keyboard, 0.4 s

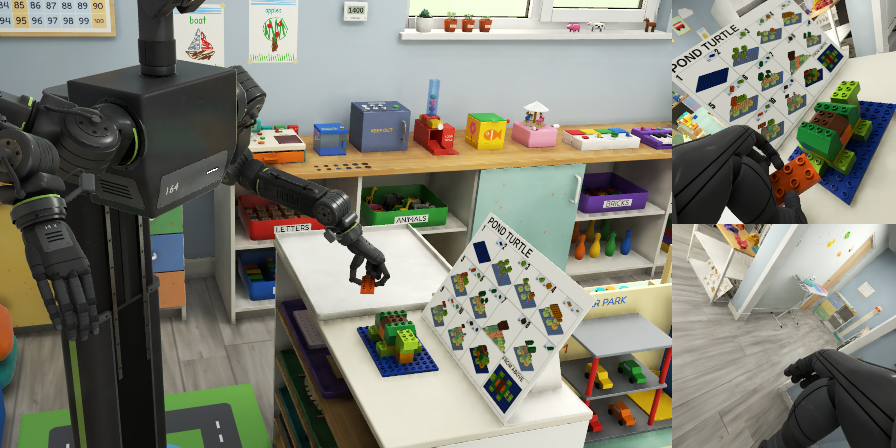R -307 489 811, 0 100 0, 63 0 -77, 81, tips 13 -10 103, 18 89 104, 3 90 105, -11 90 102, -24 88 86. L 116 812 1512, -1 99 -16, -99 1 14, 16, tips 15 -19 91, 14 -58 92, 5 -38 53, -8 -36 47, -18 -35 43. Base. Camera 910, 2 40 92, 100 -5 0

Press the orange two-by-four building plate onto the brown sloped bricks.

R> d1 L> d40 f6 s61 q14 x15
